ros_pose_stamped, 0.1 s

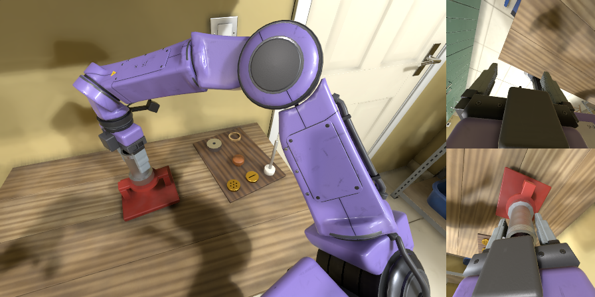R 545 -59 150, 0 0 -100, 94 34 0, 59. L 439 390 216, 0 0 -100, 0 -100 0, 94. Base. Head -35 44. Camera 118 -46 543, 59 -41 -70, -57 -82 0
right_pose: {position: {x: 0.5450, y: -0.0588, z: 0.1496}, orientation: {x: -0.574, y: -0.819, z: 0.001, w: 0.002}}
right_gripper: {position: 0.0593}
left_pose: {position: {x: 0.4387, y: 0.3904, z: 0.2161}, orientation: {x: 1.000, y: 0.000, z: 0.000, w: 0.000}}
left_gripper: {position: 0.0940}
base: {forward: 0.0000, left: 0.0000, turn_left: 0.000}
head: {pan: -0.605, tilt: 0.768}

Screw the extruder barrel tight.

right_pose: {position: {x: 0.5453, y: -0.0589, z: 0.1494}, orientation: {x: -0.276, y: -0.961, z: 0.002, w: 0.002}}
left_pose: {position: {x: 0.4388, y: 0.3900, z: 0.2162}, orientation: {x: 1.000, y: -0.001, z: 0.000, w: 0.000}}
